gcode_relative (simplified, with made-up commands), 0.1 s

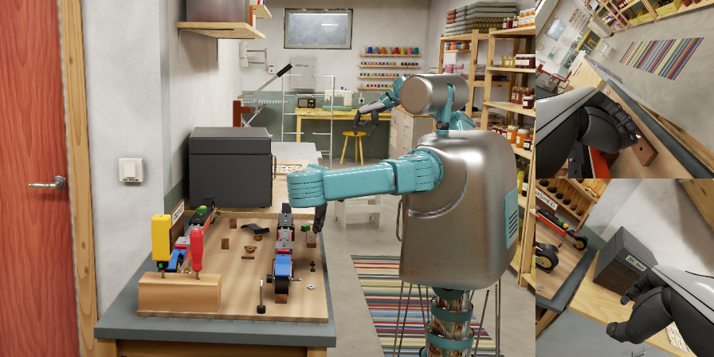R 459 -308 1218, 17 5 -98, 95 26 18, 21, tips 15 22 125, 15 72 126, 6 44 74. L 419 114 953, 12 4 -99, -35 94 0, 1, tips 15 -39 125, 24 -55 125, 7 -55 126. Base. Camera -410 1676 1495, 54 -82 -21, -84 -55 1

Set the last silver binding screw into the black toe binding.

T1 G91 G1 X0.0 Y0.0 Z0.0 A0.0 B0.0 C0.0 S21.5
T2 G91 G1 X10.1 Y3.9 Z9.7 A0.0 B0.0 C1.2 S0.0
